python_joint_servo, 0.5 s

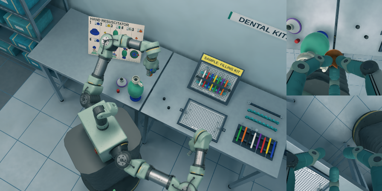R joints 117 63 -98 108 -119 127 49, 428 -360 170, 0 0 -100, -66 75 0, 35, tips 0 -26 146, 22 13 146, -22 13 147. L joints 132 32 -99 90 -101 130 -12, 446 166 318, 0 0 -100, 91 -41 0, 7, tips 0 12 146, 10 -6 146, -10 -5 146. Torso joints 285. Base. Camera -99 -529 1673, 27 38 -89, 85 -53 4
right.servo_j([2.041, 1.106, -1.704, 1.878, -2.075, 2.218, 0.853])
right.gripper.move(0.035)
right.move_thumb(0.000, -0.026, 0.146)
right.move_index(0.022, 0.013, 0.146)
right.move_middle(-0.022, 0.013, 0.147)
left.servo_j([2.307, 0.554, -1.731, 1.569, -1.770, 2.270, -0.205])
left.gripper.move(0.007)
left.move_thumb(0.000, 0.012, 0.146)
left.move_index(0.010, -0.006, 0.146)
left.move_middle(-0.010, -0.005, 0.146)
torso.move(0.285)
base.move(0.000, 0.000, 0.000)

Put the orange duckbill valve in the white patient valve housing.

right.gripper.move(0.036)
right.move_thumb(0.000, -0.025, 0.147)
right.move_index(0.023, 0.013, 0.147)
left.servo_j([2.304, 0.711, -1.587, 1.889, -1.717, 2.290, 0.428])
left.gripper.move(0.000)
left.move_thumb(0.000, 0.003, 0.142)
left.move_index(0.002, -0.001, 0.142)
left.move_middle(0.000, 0.002, 0.140)
base.move(0.000, 0.000, -0.001)
